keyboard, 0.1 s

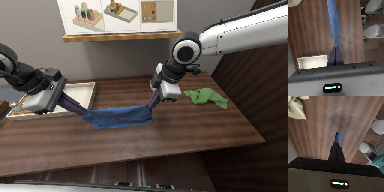R 35 362 268, -26 96 6, 11 9 -99, 2. L -254 363 234, 24 96 12, 11 9 -99, 2. Base. Head 3 49. Camera 1304, 0 75 66, 100 0 0

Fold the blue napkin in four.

R> f6 w7 x1 L> a1 f5 w6 j1 x2
